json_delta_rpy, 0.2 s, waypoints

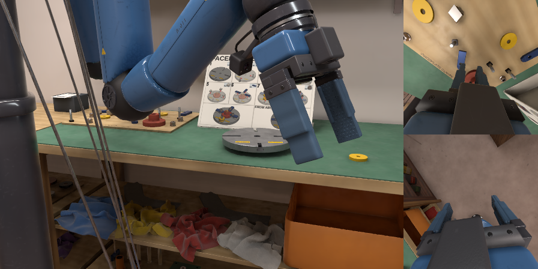R 196 -575 224, 14 -43 -89, -95 -31 0, 94. L 364 543 108, 2 2 -100, 98 -19 2, 26. Base. Camera -117 -852 337, 46 85 -26, 88 -48 -1

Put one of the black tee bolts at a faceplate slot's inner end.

{"right": {"position": {"x": 0.0, "y": -0.1, "z": 0.0}}, "left": {"position": {"x": -30.1, "y": 32.1, "z": -16.3}, "rotation": {"roll": -0.6, "pitch": 0.8, "yaw": 5.5}}, "base": {"forward": -0.1, "left": 0.1, "turn_left": 0.0}}
